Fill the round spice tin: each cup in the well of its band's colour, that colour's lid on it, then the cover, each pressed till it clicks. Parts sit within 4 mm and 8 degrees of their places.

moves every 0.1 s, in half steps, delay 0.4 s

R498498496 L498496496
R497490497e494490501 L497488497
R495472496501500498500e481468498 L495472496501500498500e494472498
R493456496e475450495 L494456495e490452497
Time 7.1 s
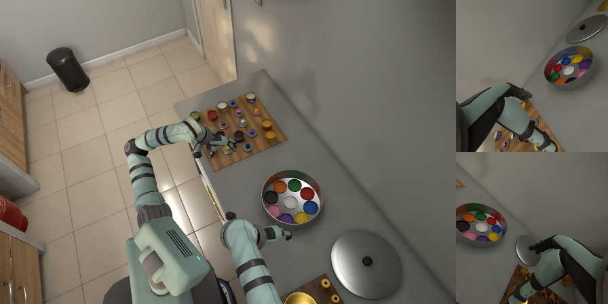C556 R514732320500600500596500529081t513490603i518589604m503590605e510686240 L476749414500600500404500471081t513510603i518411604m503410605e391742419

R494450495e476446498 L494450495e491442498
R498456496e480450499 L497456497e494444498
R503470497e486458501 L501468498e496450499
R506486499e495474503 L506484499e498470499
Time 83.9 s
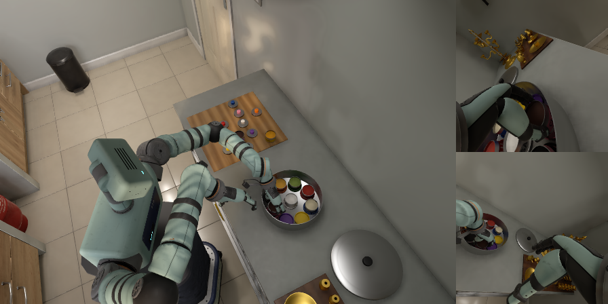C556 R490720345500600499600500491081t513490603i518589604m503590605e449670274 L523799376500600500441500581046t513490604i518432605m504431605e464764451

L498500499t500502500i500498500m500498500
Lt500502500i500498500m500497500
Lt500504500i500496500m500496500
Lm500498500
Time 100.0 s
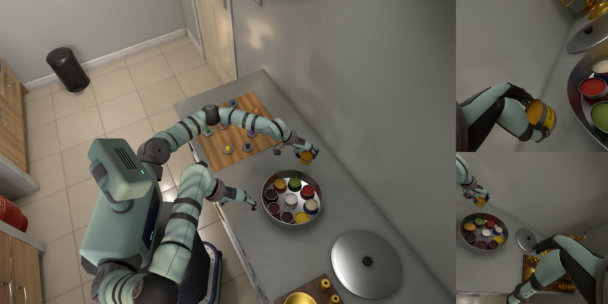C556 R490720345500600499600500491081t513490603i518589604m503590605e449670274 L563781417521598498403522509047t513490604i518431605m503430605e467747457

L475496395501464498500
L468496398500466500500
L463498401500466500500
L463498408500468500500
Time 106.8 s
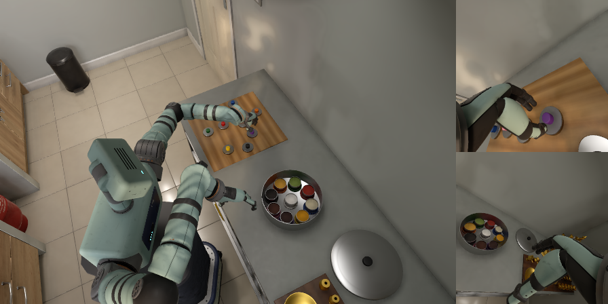C556 R490720345500600499600500491081t513490603i518589604m503590605e449670274 L507798481500600500441500419034t513484604i518437605m504437605e419759478

L497504498t500497500i500504500m500504500
Li500504500m500504500
Lt500497500i500504500m500504500
Lt500497500i500504500m500504500
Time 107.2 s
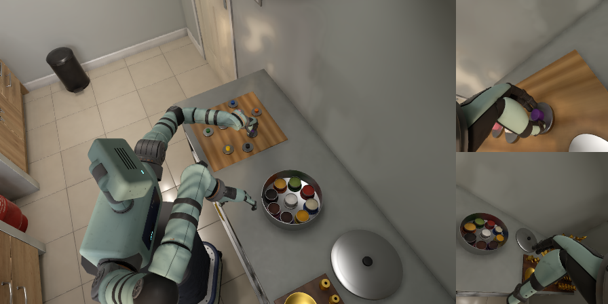C556 R490720345500600499600500491081t513490603i518589604m503590605e449670274 L507805481500600500441500419027t513480604i518441605m504441605e419762477

Lt500497500i500504500m500504500
Lt500497500i500504500m500504500
Lt500501500i500504500m500505500
Lt500498500i500501500m500500499
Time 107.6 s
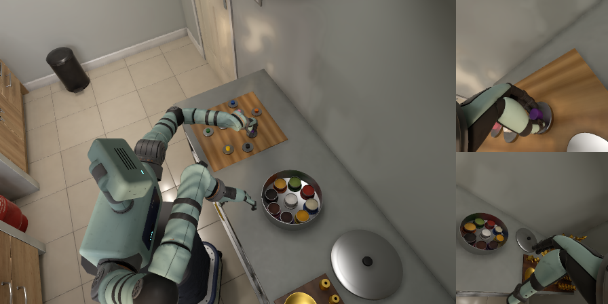C556 R490720345500600499600500491081t513490603i518589604m503590605e449670274 L507805481500600500441500419018t513477604i518446605m504446605e419763477

Lt500492498i499503499m500501499
Lt501485496i499505498m500501499
Li499507497m500503499
Lt501487496i500508497m500505498
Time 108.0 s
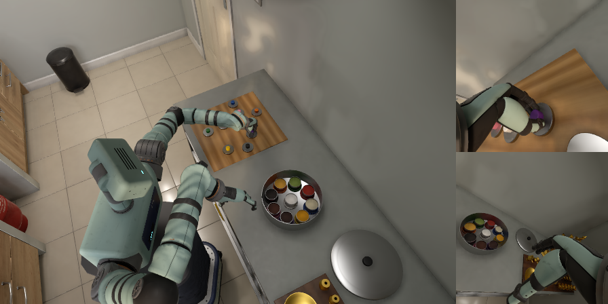C556 R490720345500600499600500491081t513490603i518589604m503590605e449670274 L507805481500600500441500419016t513478605i518449605m504448605e419762477

hold
Lt501492498i500506499m500504499
hold
hold
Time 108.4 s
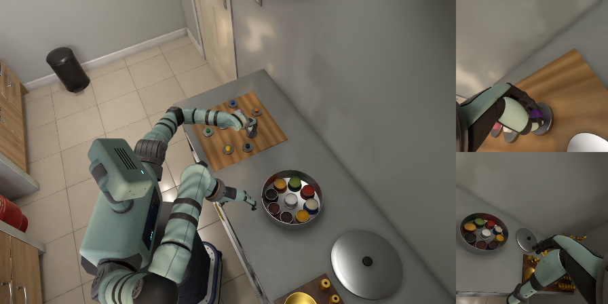C556 R490720345500600499600500491081t513490603i518589604m503590605e449670274 L507805481500600500441500419014t513474604i518448605m503447605e419762477

L498478499t500492498
L498458499
L500434490498502499500
L502416477500506500500
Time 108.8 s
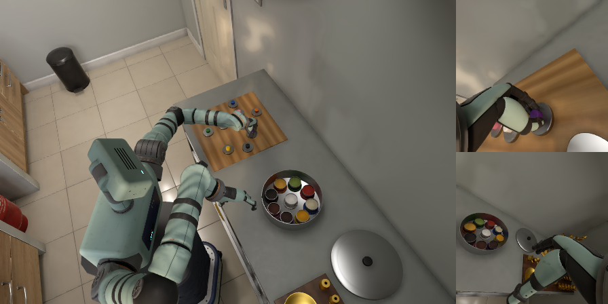C556 R490720345500600499600500491081t513490603i518589604m503590605e449670274 L507805481500600500441500419014t513475604i518449605m503448605e419762477

L509420454500510500500
L515436429500516500500t501489497i499506498
L519460410500522500500t501488496i499507497m501505498
L522480402500524500500t501487496i499508497
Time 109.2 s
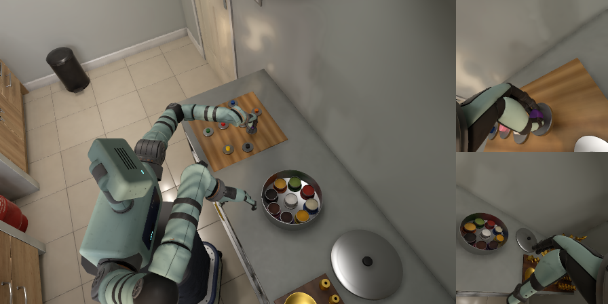C556 R490720345500600499600500491081t513490603i518589604m503590605e449670274 L507792479500600500439500421014t513475604i518449605m503448605e420756479

L524492399500524500500e554516480
L523496398497524500500m500505498e556526474
L522498395498524499500e558526468
L522498395498524499500e560526465
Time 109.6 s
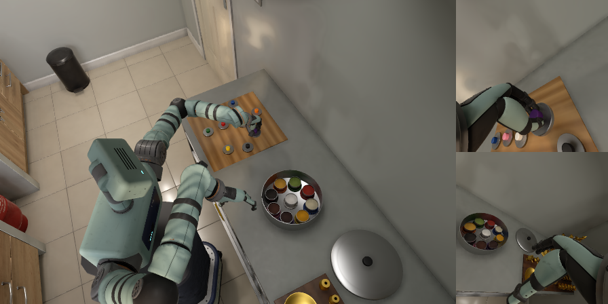C556 R490720345500600499600500491081t513490603i518589604m503590605e449670274 L513783458500600501426501432013t513474604i517449605m504448605e429752478

L523496398498524499500e559530459
L523498398500524500500
L523496398500524500500
L521498397497524500500
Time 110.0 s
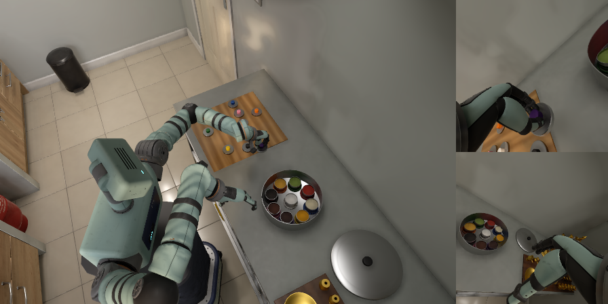C556 R490720345500600499600500491081t513490603i518589604m503590605e449670274 L518783435500600500415500447013t513474604i517449605m503448605e442757472

L521498397497524500500
L521496399498524499500
L521496399498524499500
L521496399498524499500e545518429
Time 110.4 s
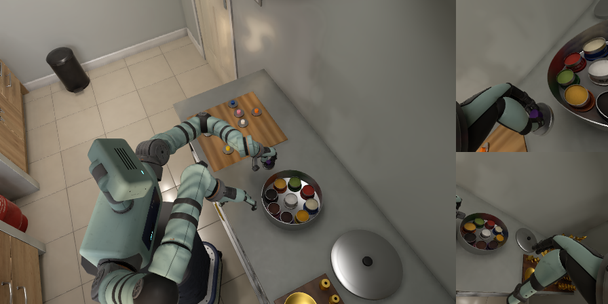C556 R490720345500600499600500491081t513490603i518589604m503590605e449670274 L524784413499600500407500463013t513474604i517449605m503448605e456762461

L520498398498524499500
L520498398498524499500
L520498401500524500500
L520498408500522500500
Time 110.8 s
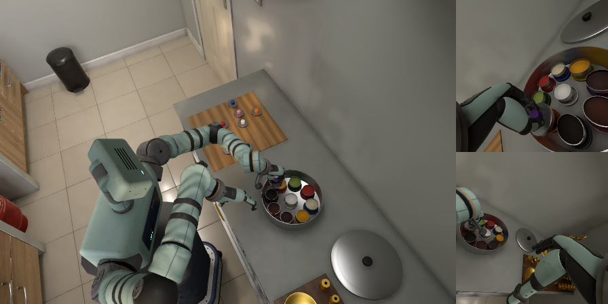C556 R490720345500600499600500491081t513490603i518589604m503590605e449670274 L529783393499600500402500479013t513474604i517449605m503448605e467765447

L515496429498518499500
L508496451498512499500
L503498475498506499500t500490497i500506498m500504498
Lt500492498i500505498m500504499
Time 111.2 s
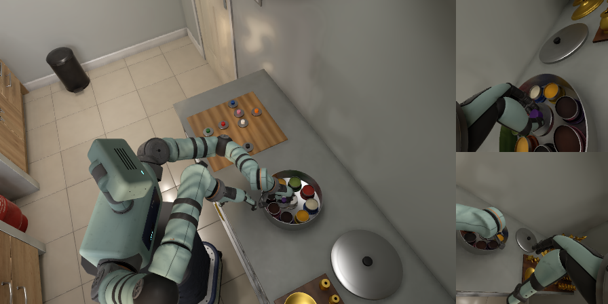C556 R490720345500600499600500491081t513490603i518589604m503590605e449670274 L534784371499600501400499497013t513474604i517449605m503448605e476765431

hold
hold
hold
hold
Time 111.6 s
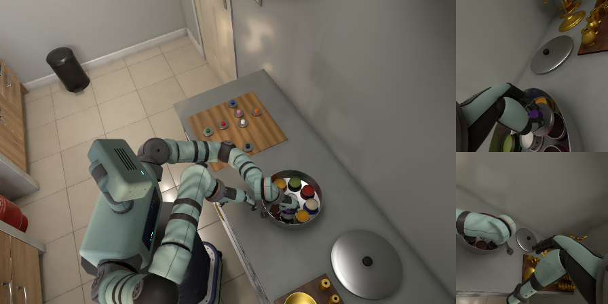C556 R490720345500600500600500491081t513490603i518589604m503590605e449670274 L536784364500600500400500503014t513475604i518449605m503448605e477765426

L499496502
hold
hold
hold
L496510499
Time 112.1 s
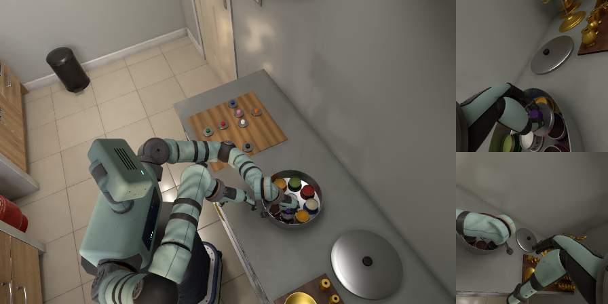C556 R490720345500600500600500491081t513490603i518589604m503590605e449670274 L536784365500600500400500503014t513475604i518449605m503448605e477765426

L494526501
L496540502
L497546500
L497534500
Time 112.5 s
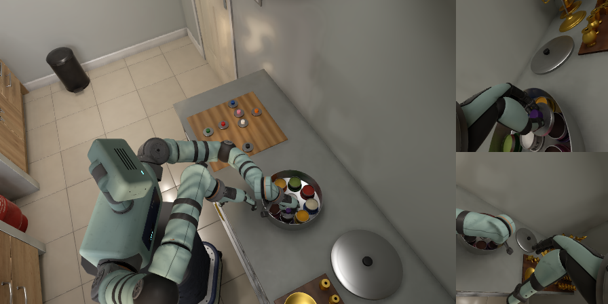C556 R490720345500600500600500491081t513490603i518589604m503590605e449670274 L536785365500600500400500502014t513475604i518449605m503448605e477766427

L497522500
L498512499
L497508498
L497508498
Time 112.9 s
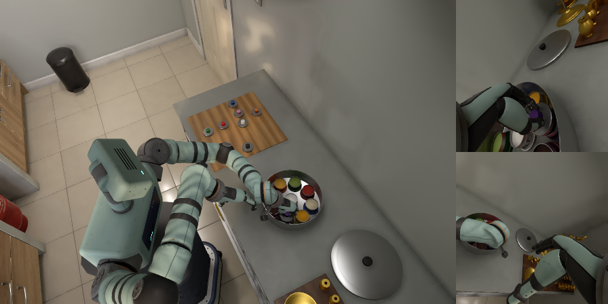C556 R490720345500600500600500491081t513490603i518589604m503590605e449670274 L536794365499600500400499502014t513475604i518449605m503448605e474770427

L497510500
L497512500
L497520500t500490497m501504498
L499526502t500489496i500506498
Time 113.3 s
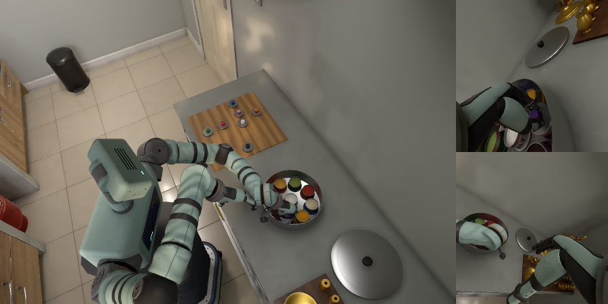C556 R490720345500600500600500491081t513490603i518589604m503590605e449670274 L536797365500600500400500502014t513475604i518449605m503448605e473771427

L500530500t501487497i499508498
Lt501487497
hold
hold
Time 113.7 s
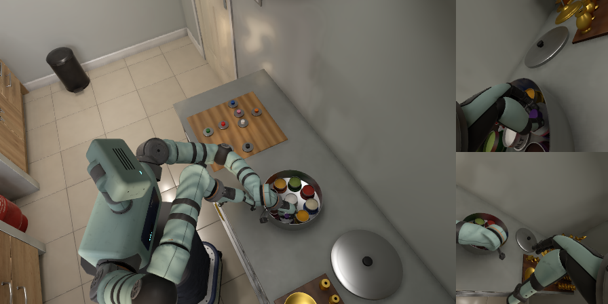C556 R489720345500600500600500491081t513490603i518589604m503590605e449670274 L536798365500600500400500503014t513475604i518449605m503448605e473771427

L499530502
L499528502t501490497i500505498m500503499
L499522502t500497500i500502500m500501500
L499512502t500501500i500499500m500499500
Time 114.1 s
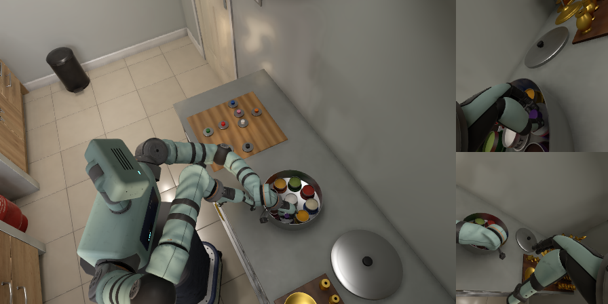C556 R489720345500600500600500491081t513490603i518589604m503590605e450670274 L536798365500600499400500503014t512475604i517450605m504448605e473771427

L499506502t500502500
L497502500t500502500i500497500m500498500
L496498502t500503500i500496500m500497500
Lt500505500i500492500m500494500
L497496500t500506501i500491501
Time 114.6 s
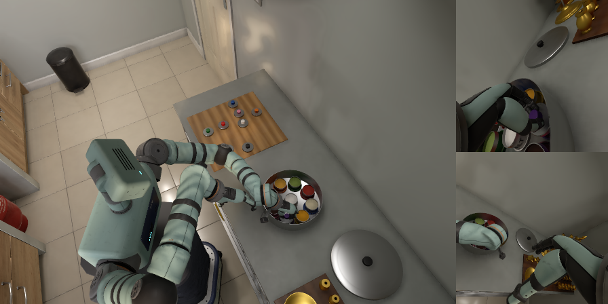C556 R490720345500600500600500491081t513490603i518589604m503590605e449670274 L536798365499600500400500503015t512476604i517450604m503447605e473771427

L496492499t500506501i500491501m500496501
L497476498i500495501
L496460502i500497500m500497500
L491442516m500497500
